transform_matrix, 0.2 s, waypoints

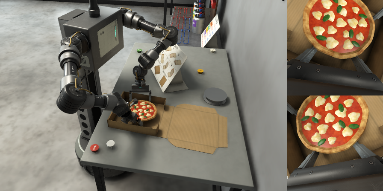R 411 -241 31, 3 49 -87, 100 -8 0, 110. L 381 -76 31, 21 -45 -87, -90 -43 0, 110. Base. Camera 909 -1116 1022, -34 70 -62, 90 43 0
right matrix: 0.067 0.997 0.034 0.411 0.866 -0.075 0.495 -0.241 0.496 -0.004 -0.868 0.031; gripper: 0.110
left matrix: 0.377 -0.902 0.213 0.381 -0.784 -0.432 -0.445 -0.076 0.494 0.001 -0.870 0.031; gripper: 0.110
base: 0.000 0.000 0.000

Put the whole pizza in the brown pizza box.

right matrix: 0.071 0.997 0.028 0.411 0.909 -0.077 0.409 -0.242 0.410 -0.004 -0.912 0.021
left matrix: 0.395 -0.902 0.175 0.380 -0.823 -0.432 -0.370 -0.075 0.409 0.002 -0.912 0.021
